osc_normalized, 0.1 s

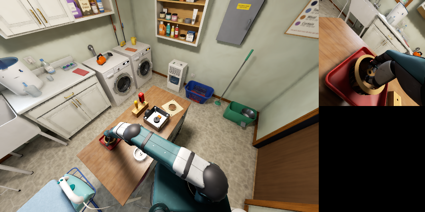R 369 634 31, 0 0 -100, 46 89 0, 20, tips 15 31 123, 24 67 125, 6 65 124. Base. Camera 16 178 955, 63 4 -78, 6 -100 0

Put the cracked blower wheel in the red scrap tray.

[-0.005, -0.011, 0.102, 0.014, -0.008, -0.001, 0.60, 0.000, 0.000, 0.000, 0.000, 0.000, 0.000, 0.000, 0.000, 0.000, 0.000, 0.000, 0.000]
